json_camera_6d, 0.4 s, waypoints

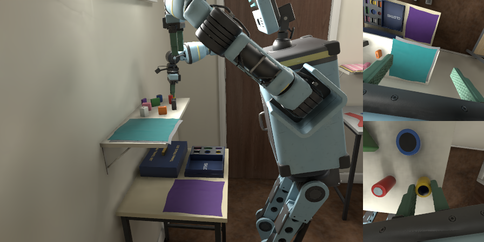R -52 -154 1525, -2 94 33, -17 -33 93, 28. L -12 -259 963, 7 93 35, -17 36 -92, 110. Base. Camera 751, -8 -93 -35
{"right": {"position": [-0.052, -0.154, 1.525], "rotation": [-0.985, 0.043, -0.168, -0.173, -0.328, 0.929], "gripper": 0.028}, "left": {"position": [-0.012, -0.259, 0.963], "rotation": [0.983, -0.010, -0.183, -0.167, 0.358, -0.919], "gripper": 0.110}, "base": [0.000, 0.000, 0.000]}

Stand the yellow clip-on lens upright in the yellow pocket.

{"right": {"position": [-0.054, -0.179, 1.516], "rotation": [-0.985, 0.043, -0.168, -0.173, -0.328, 0.929], "gripper": 0.026}, "left": {"position": [-0.012, -0.259, 0.963], "rotation": [0.983, -0.010, -0.183, -0.167, 0.358, -0.919], "gripper": 0.110}, "base": [0.000, 0.000, 0.000]}
